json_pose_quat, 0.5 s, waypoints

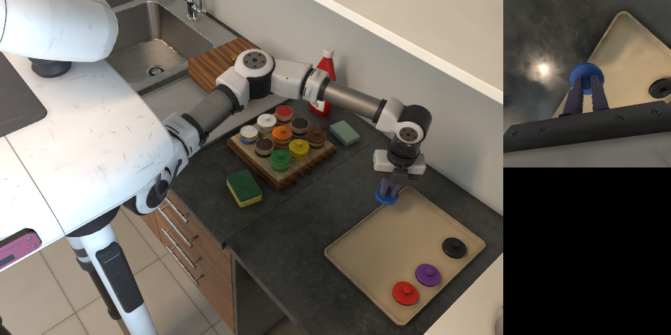R 761 -255 85, 0 -1 -100, 70 -72 1, 14. Base. Camera 52 -574 951, 43 51 -75, 77 -63 1
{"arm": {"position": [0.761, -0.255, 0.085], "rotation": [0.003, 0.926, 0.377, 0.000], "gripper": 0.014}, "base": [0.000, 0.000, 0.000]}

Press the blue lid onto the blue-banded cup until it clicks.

{"arm": {"position": [0.705, -0.064, 0.123], "rotation": [0.001, 0.926, 0.377, -0.002], "gripper": 0.000}}
